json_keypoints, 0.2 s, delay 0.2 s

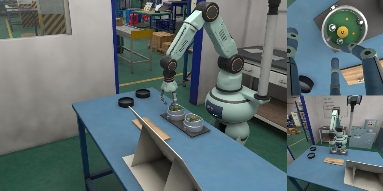R 386 -66 105, -15 -9 -98, 84 52 -17, 72, tips 0 -85 146, 19 11 147, -21 12 147. Base. Camera 1201 1089 749, -44 -81 -39, -88 48 0
{"arm": {"points": [404.2, -55.1, 223.4, 348.0, -89.7, 113.2, 424.7, -42.1, 97.3], "thumb": [0.0, -85.4, 146.2], "index": [18.9, 11.2, 147.1], "middle": [-20.9, 12.1, 147.3]}, "base": [0.0, 0.0, 0.000]}

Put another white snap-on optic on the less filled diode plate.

{"arm": {"points": [495.1, -70.0, 226.4, 428.7, -68.4, 116.5, 518.5, -70.0, 100.2], "thumb": [0.0, -85.3, 146.2], "index": [19.5, 11.3, 146.8], "middle": [-20.4, 11.8, 147.9]}}
